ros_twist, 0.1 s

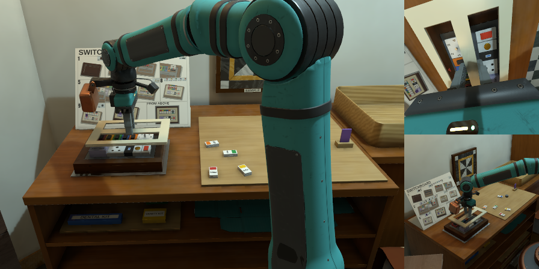R 494 472 878, 0 -1 -100, -99 -15 0, 27. Camera -379 145 1318, 88 11 -46, 12 -99 -1

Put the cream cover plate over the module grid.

twist: {linear: {x: -0.016, y: 0.030, z: -0.041}, angular: {x: 0.00, y: -0.02, z: -0.05}}
gripper: {position: 0.000}
